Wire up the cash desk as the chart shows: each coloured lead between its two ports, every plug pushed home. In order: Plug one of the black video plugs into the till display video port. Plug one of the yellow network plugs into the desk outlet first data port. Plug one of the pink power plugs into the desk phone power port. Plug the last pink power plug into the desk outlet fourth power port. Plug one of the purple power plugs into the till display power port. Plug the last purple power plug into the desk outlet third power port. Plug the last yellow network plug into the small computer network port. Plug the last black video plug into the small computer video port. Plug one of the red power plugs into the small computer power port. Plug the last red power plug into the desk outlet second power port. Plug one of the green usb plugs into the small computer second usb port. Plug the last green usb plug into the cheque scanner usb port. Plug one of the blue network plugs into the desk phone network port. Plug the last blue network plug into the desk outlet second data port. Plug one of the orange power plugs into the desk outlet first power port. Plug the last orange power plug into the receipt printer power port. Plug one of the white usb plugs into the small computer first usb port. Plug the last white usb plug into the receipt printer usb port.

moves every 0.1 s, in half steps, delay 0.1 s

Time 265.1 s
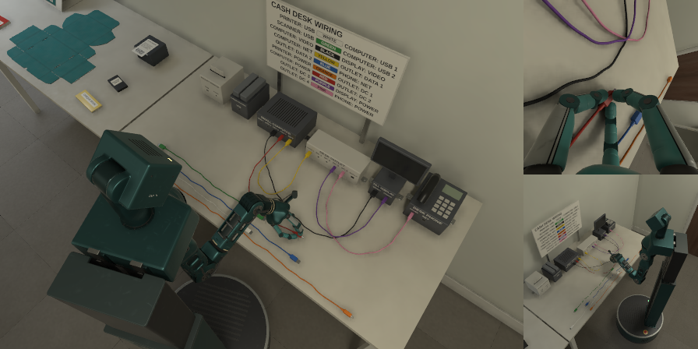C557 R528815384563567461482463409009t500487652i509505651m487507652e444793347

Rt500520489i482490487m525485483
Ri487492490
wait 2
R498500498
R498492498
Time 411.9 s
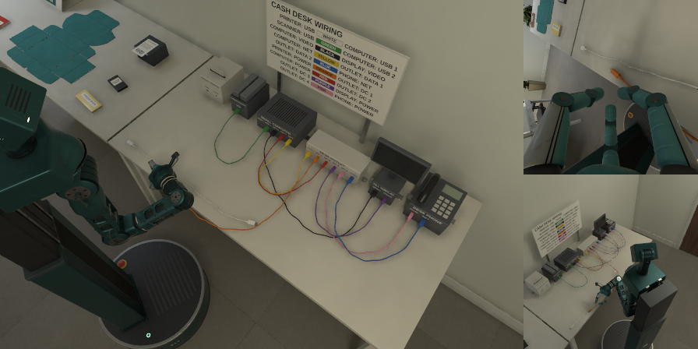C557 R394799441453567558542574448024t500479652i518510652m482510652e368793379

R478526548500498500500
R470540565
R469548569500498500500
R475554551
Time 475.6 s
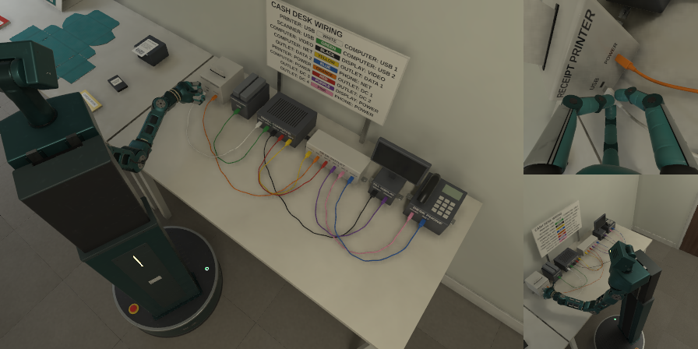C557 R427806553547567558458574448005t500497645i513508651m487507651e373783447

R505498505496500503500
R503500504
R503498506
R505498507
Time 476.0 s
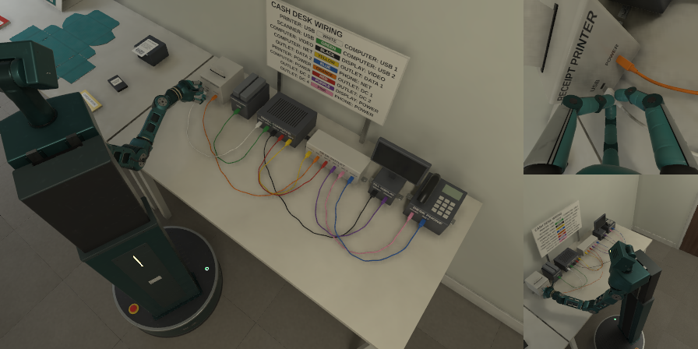C557 R427806553545569556456572446005t500497645i513508651m487507651e374782449

R505498507
R503500504
R503500504
R503500504
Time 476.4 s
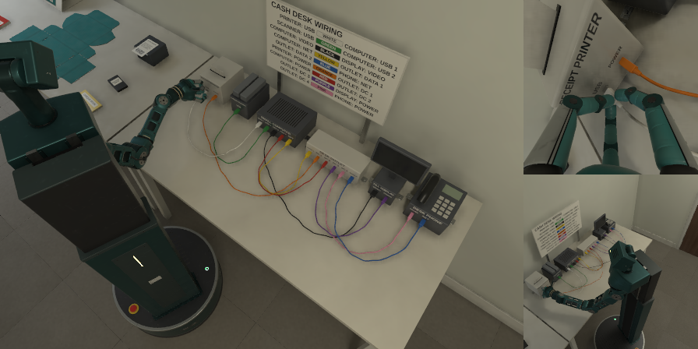C557 R428806555545569556457572446005t500497645i513508651m487507651e375781450

hold
hold
hold
hold
R504500502
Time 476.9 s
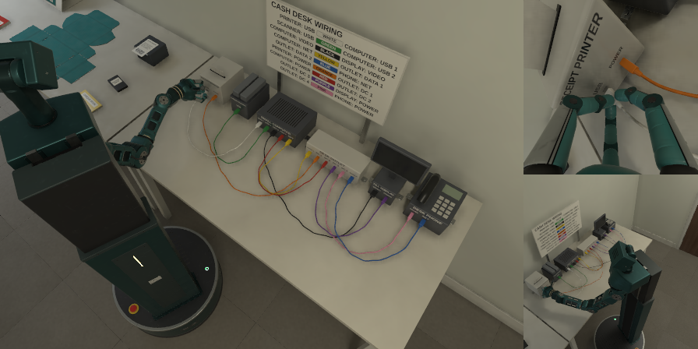C557 R428806555545569556457572446005t500497645i513508651m487508651e375780450

hold
Rt500502498i479488486m521488486
Rt500510493i470482476m530483476
R501500504t500510492i468482474m531482474
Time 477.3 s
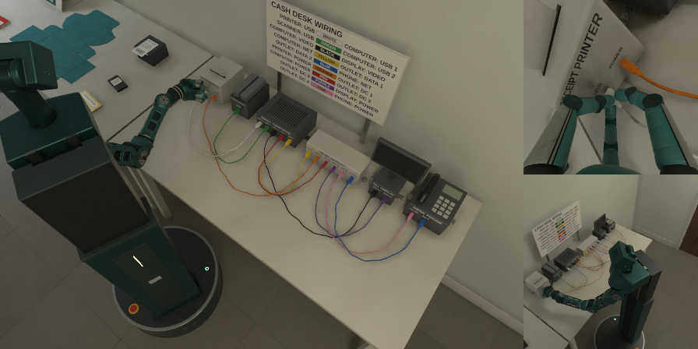C557 R429806555545569556457572446004t500499644i513508651m487507651e375780450

R503500504t500507495
R505500507t500501500
R507502509m531482474
R507500511t500499501
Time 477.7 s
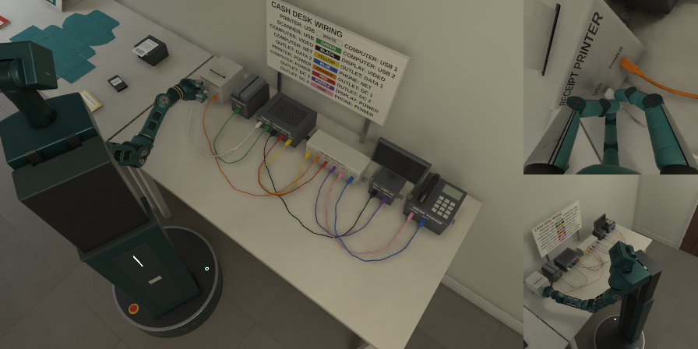C557 R429806555545569556456572446007t500506639i513508651m487507651e375780451

R509500511
R509500511t500501500m531482475
R511502511
R511500511
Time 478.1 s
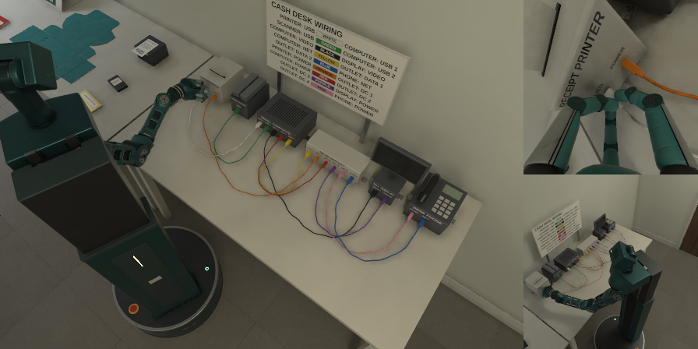C557 R429806556545569556456572446006t500504640i513508651m487507651e375779452

R511500511
hold
hold
hold
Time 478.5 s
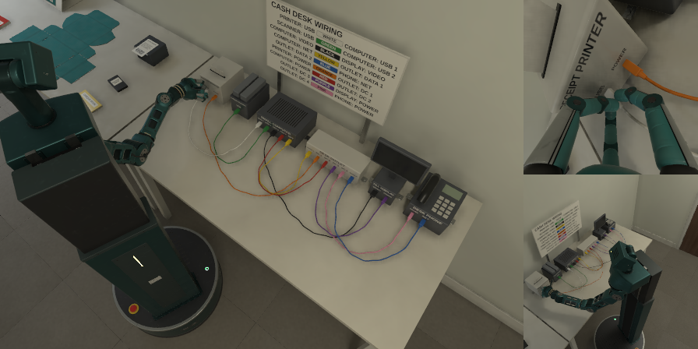C557 R430806557545569556456572446006t500505639i513508651m487507651e376779452

hold
R502500502i472484479m528484479
R498500500i487493493m513493493
R498500500i500500501m500500501
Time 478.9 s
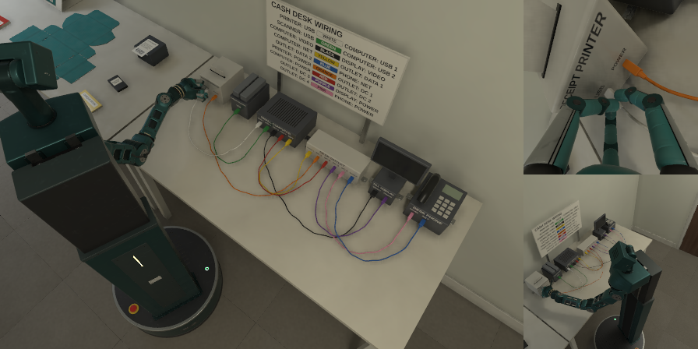C557 R430806557545569556456572446007t500505639i513508651m487507651e376779452

Rt500499500i501500500m499500500
R498502500t500498500i501501500m499501500
R498502500t500497500i501501499m499501499
R496500498t500492503i503502499m497502499
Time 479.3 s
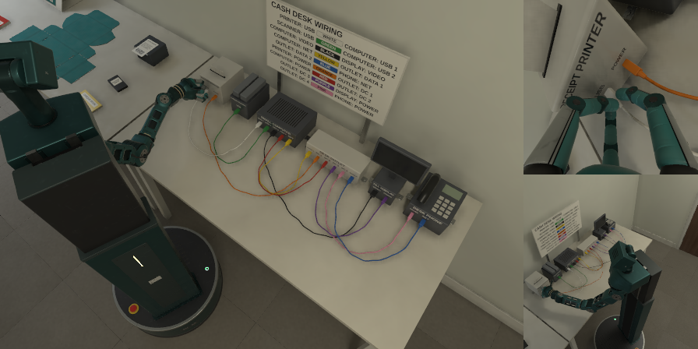C557 R429806556546569556456572446010t500505640i515509652m485509652e375779452

R495496495
R491490491t500495502i502501500m498501500
R486484482t500492505m500500501
R478480471t500488507i499500501
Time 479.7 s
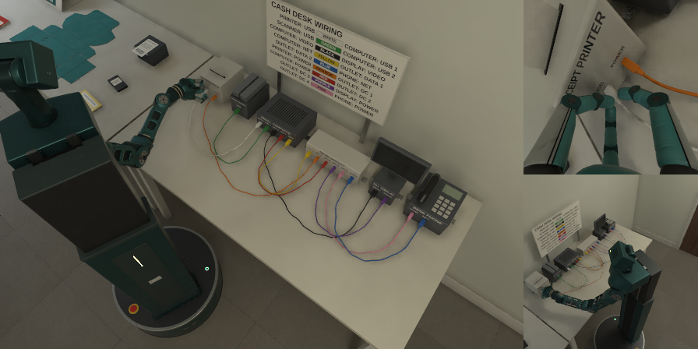C557 R428805555545569556457572446013t500497643i518511651m483510651e375780451

R472480464t500487507m500500501
R478476465t500490505
R489476472t500494503i500500501
R498484484
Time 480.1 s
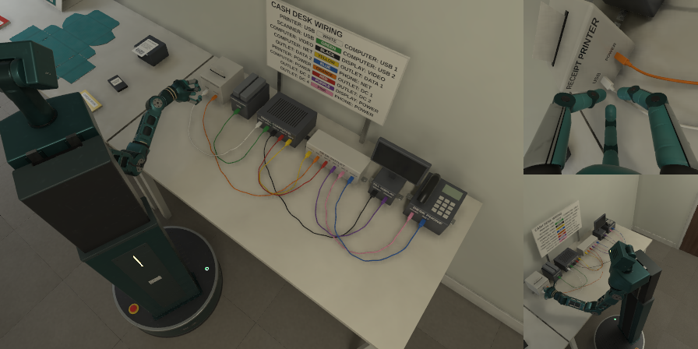C557 R423800548545569556457572446022t500482651i518510652m482510652e372784444

Rt500498501
hold
hold
R492488467
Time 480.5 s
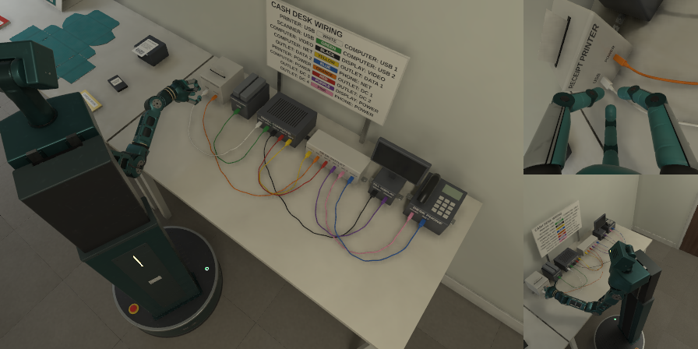C557 R423799547545569556457572446024t500480652i518510653m482510652e371785443

R484476433t500497500i502501500m497502500
R478470417t500491500i507504500m493504500
R478468417t500490500i509505500m491505500
R480470417
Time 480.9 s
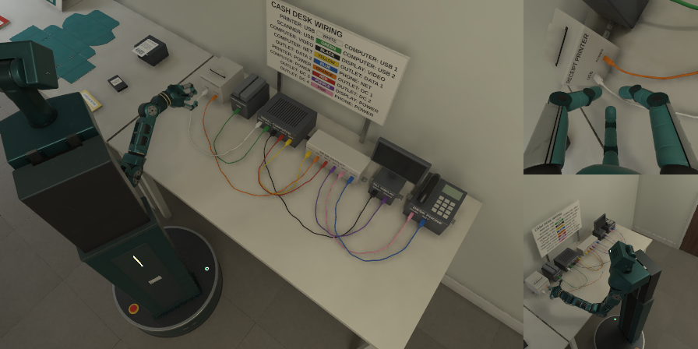C557 R420794533545569556457572446034t500474652i522513653m478513652e369789434

R480470419
R480470419
R482472423
R488482450
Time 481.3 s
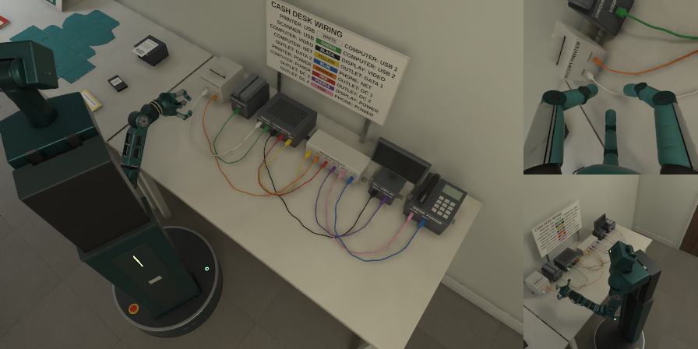C557 R416788516545569557457572446045t500469652i527516653m473515652e365792420

R496494481
hold
hold
hold
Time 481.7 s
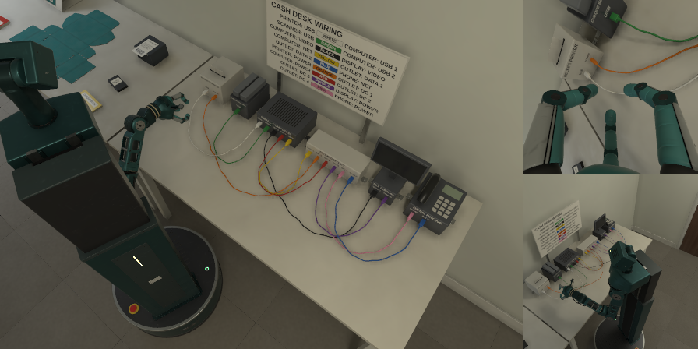C557 R415786512545569556457572446045t500469652i527516653m473516652e364793416

hold
R498498498
hold
hold
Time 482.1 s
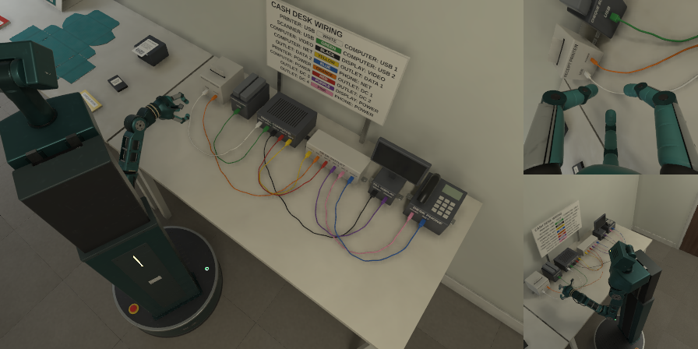C557 R415786512545569556457572446045t500469652i527516653m473516652e364793416

hold
hold
hold
hold
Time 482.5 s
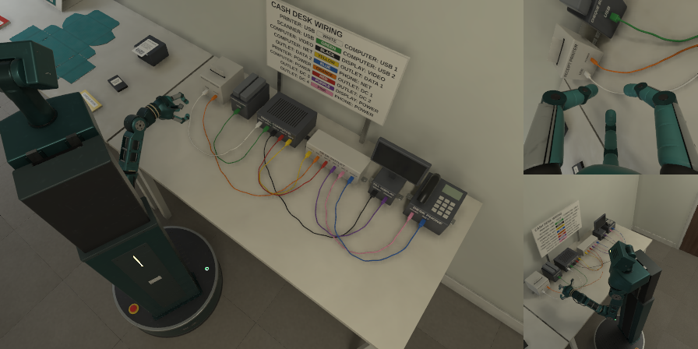C557 R415786512545569556457572446045t500469652i527516653m473516652e364793416

hold
hold
hold
hold
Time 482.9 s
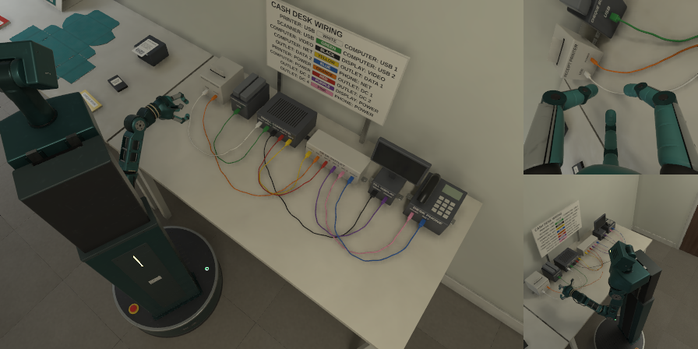C557 R415786512545569556457572446045t500469652i527516653m473516652e364793416

done
